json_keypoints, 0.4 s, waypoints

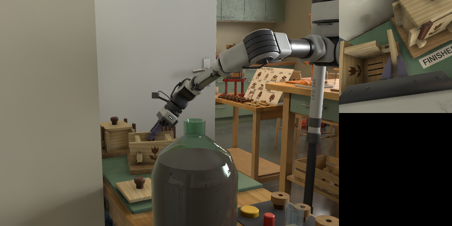R 814 -302 94, 62 -19 -76, -29 -96 0, 12. Base. Camera 1323 931 432, -43 -89 -18, -90 43 -1
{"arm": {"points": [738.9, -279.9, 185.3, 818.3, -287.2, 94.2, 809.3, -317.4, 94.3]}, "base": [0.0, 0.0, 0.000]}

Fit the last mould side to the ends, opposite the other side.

{"arm": {"points": [744.7, -258.8, 185.8, 823.4, -268.5, 94.7, 815.8, -294.0, 94.8]}, "base": [0.1, 0.0, 0.000]}
